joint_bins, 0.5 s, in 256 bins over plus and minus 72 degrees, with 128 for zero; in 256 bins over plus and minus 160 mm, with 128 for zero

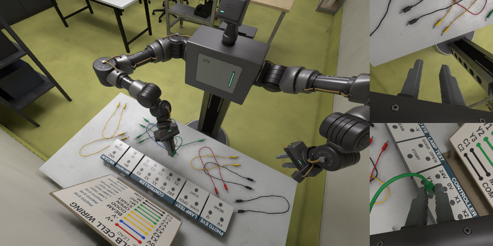R joints 92 30 -93 122 -50 -31 93, 542 -33 224, 51 53 -67, 86 -33 39, 13. L joints 147 52 -139 110 -78 46 105, 406 396 330, -19 -21 -96, -50 -82 28, 26. Torso joints 737. Base. Camera 787 137 946, -49 -22 -84, -45 89 3

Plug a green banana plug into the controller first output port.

107 110 126 97 136 116 164 1 128 128 128 128 128 128 128 61 128 128 128 128
